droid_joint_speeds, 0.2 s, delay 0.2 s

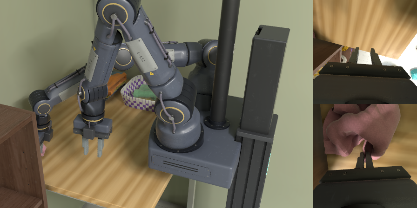R joints -36 99 4 28 -31 61 39, 569 208 16, 18 -2 -98, 20 -98 5, 5. L joints 8 20 -4 136 -48 24 -48, 308 262 131, 5 0 -100, -98 -18 -5, 35. Torso joints 551. Base. Camera -228 1159 866, 30 -83 -48, -93 -36 3

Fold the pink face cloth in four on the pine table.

[0.01, -0.13, 0.02, 0.19, 0.00, -0.06, -0.06, 0.94, 0.00, 0.00, 0.00, 0.00, 0.00, 0.00, 0.00, 0.68, 0.000, 0.000, 0.000, 0.00]
